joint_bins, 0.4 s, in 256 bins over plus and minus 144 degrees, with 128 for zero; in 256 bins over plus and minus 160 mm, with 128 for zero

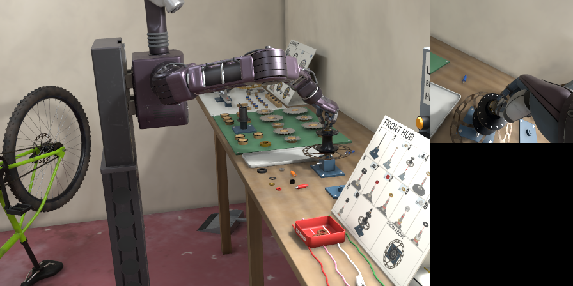R joints 107 38 -118 106 59 -52 96, 563 -86 162, 3 24 -97, 99 -14 0, 0, tips 7 32 103, 15 53 105, 5 37 55, -8 33 50, -18 34 45. Torso joints 662. Base. Camera -23 -1746 673, 12 94 -30, 99 -15 -6

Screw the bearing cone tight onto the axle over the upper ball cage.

128 125 128 129 127 121 139 0 127 129 128 128 128 128 128 129 126 128 129 126 128 129 127 127 128 128 128
